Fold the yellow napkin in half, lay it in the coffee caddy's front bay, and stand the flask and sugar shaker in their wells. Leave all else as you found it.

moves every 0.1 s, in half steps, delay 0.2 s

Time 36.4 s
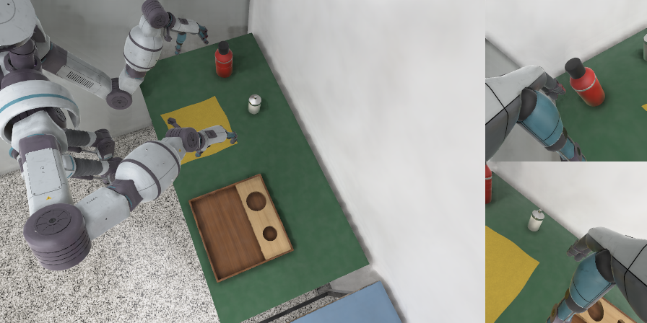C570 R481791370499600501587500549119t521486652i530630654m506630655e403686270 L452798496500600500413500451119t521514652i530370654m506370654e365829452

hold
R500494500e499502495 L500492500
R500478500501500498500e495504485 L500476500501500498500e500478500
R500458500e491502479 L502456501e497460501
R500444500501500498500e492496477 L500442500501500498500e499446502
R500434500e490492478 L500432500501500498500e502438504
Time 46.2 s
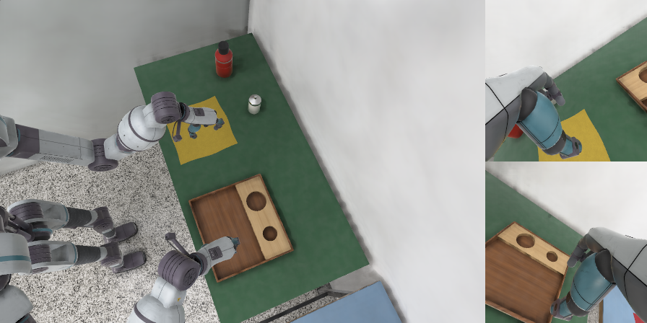C570 R489779270500600501592500538048t522508653i523597646m508554593e416749159 L474784383500600501407500462047t522492653i523402646m508445593e366807368

R481548605t501505490 L476542551t501495490e433492597
R479546605t501504493 L476542551t501496494e438494573
R479548605t500501502i501498499 L476544551t500498500i500502499m500500499
R482548603t500499501i500500499e522552594 L475544548t500501500i500500499m500501500
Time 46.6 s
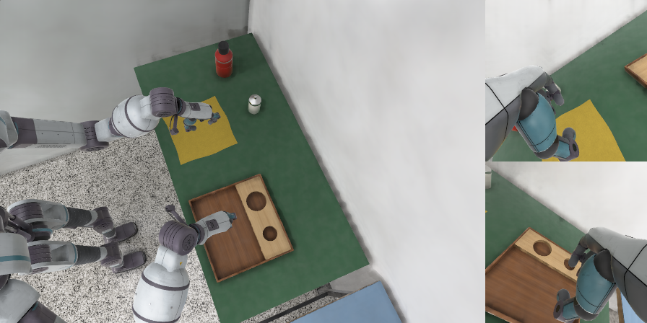C570 R485789292500600501592500538030t524522637i524592636m508554593e424767178 L469793393499600501408499461030t524478637i525408635m508445593e352807389

R482550603500498500500t500501498e518546593 L477542549t500500499
R481550602t500504498i500496499m500500498e512544595 L476542551t500498500i500503500m500500499
R479548605500500500500t500500498i500500501m500500501e507544596 L476542551t501494499i501506499m500501496
R479548605t500499499i500500501m500500501e505540595 L474544550t500501499i500499501m500499500
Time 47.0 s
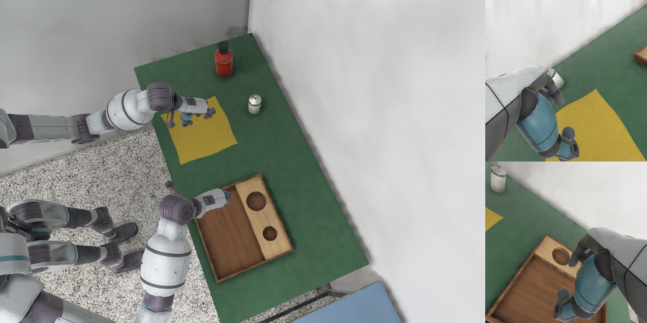C570 R481800316499600500592501539029t524524636i525591635m508554593e429778198 L463804405499600500408499461028t524477635i525409634m508446593e342808395

R481548605t500499499m500500501 L475544548500500500500t500501499m500500502
R480548604i500501500 L477542549t500502499
R480548604 L477542549
R480548604500498500500e496522592 L476542551
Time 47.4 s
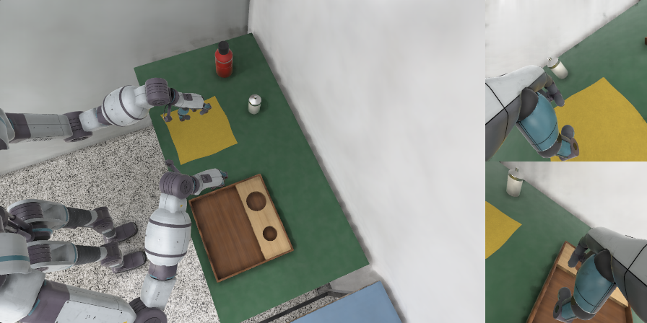C570 R477809336499600500592501539027t524525634i525590635m508554593e430787218 L459811414499600500408499461025t524474634i525411635m508446591e332809398

R481550605e494518591 L476544551500498500500
R481548605e489516591 L475544548
R480548604e485514591 L475542548
R482546600e484510588 L478542547
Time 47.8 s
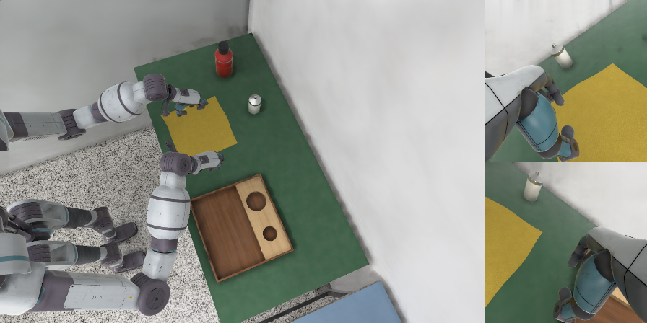C570 R473820360498600499592502539028t524525633i525591635m508554593e429792239 L453822426499600499408499461027t524475633i525409635m508446593e325809400

R483546594e483508585 L479540545
R488536574 L482532536
R492524551 L486520524
R498510524 L494510510
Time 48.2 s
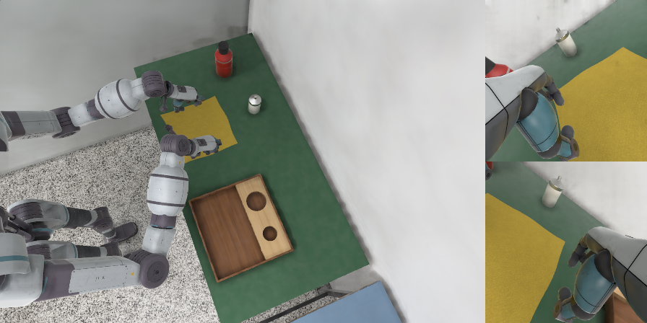C570 R469830382498600499592502540028t524525633i525591635m508554593e426794258 L448830435499600499408498461027t524475633i525409635m508446593e318809402

R499504506
hold
hold
R500508500 L500508500
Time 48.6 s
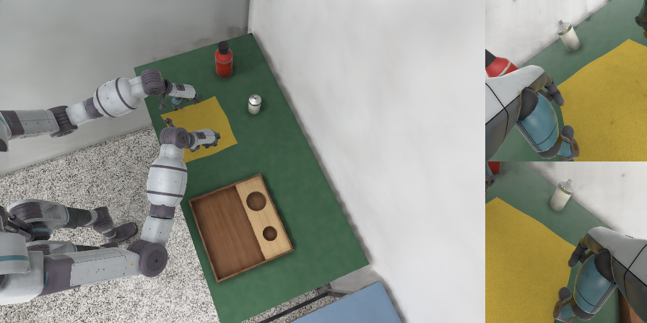C570 R467833389499600499592502539028t524525633i525591635m508554593e425794264 L446833439499600499408499461027t524475633i525409635m508446593e316809403

R499518502 L500518500
R496532502 L500534500
R498540503 L500542500
R499544502 L499546502
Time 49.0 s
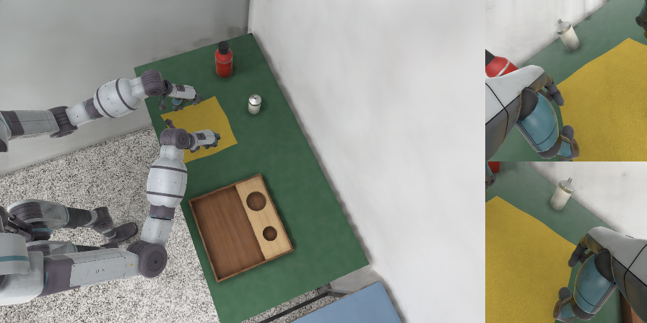C570 R467834389499600499592501539028t524525633i525591635m508554593e424795264 L446834439499600500408499461027t524475633i525409635m508446593e316809403

R499540502e495506497 L499540502
R497530501 L500530500
R500522500 L498522499
R500514500 L500514500
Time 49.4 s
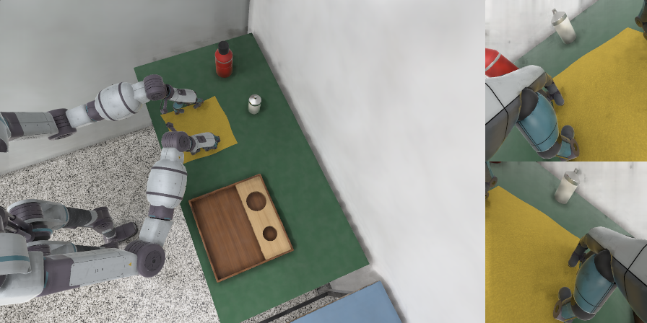C570 R467843389499600499592502540028t524525633i525591635m508554593e422797264 L446844439499600499408498461027t524475633i525409635m508446593e315810401

R500508500 L500510500
R498504499
hold
hold
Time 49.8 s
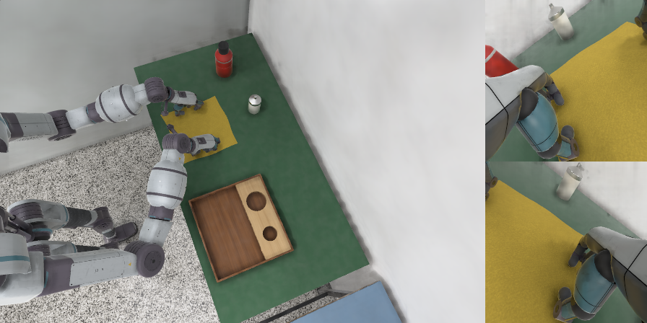C570 R467846389499600499592501539028t524525633i525591635m508554593e421797264 L446847439499600499408499461027t524475633i525409635m508446593e314811400

Ri500499500
hold
R500506500 L500504500
R500510500 L500508500
L500508500
L500508500
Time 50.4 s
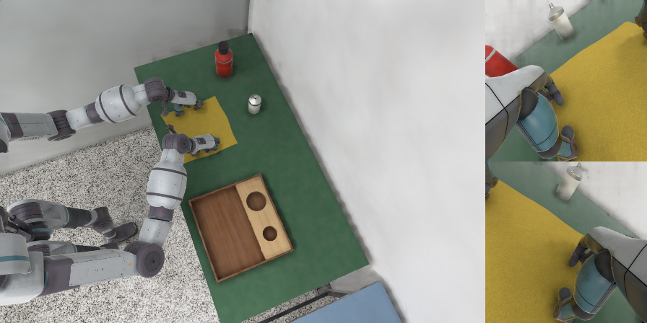C570 R467847389499600500592501539028t524525633i525591635m508554593e421797264 L446847439499600500408499461027t524475633i525409635m508446593e314811400

R500508500 L500508500499500502500
hold
Rt501502500i500500501 Lt500498500i500501501
R500510500t501505500i500501501 L500510500t500495500i500504501
R500512500t500505500 L500512500
